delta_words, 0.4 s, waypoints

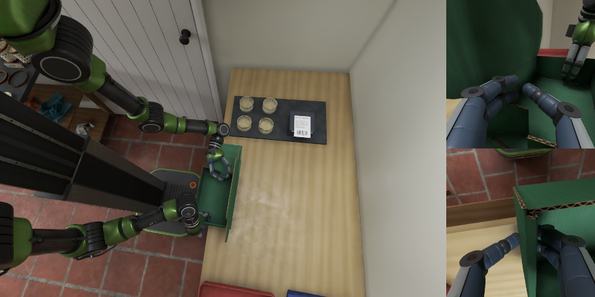R -169 1031 24, 20 98 3, 17 -7 98, 7, tips 0 -7 141, 12 17 146, -12 17 147. L -83 993 230, 37 1 -93, -92 14 -36, 5, tips 0 12 145, 12 -11 146, -12 -10 146. Base. Camera 1881, -8 93 35, 100 9 0

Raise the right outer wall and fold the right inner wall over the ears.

R down 5 near 1 tipaway 0 close 7t500516492i500481492m500477489 L left 3 up 3 near 10 tipaway 1 ccw 2 tipleft 1 open 10t500506501i500495501m500494501 B500500500
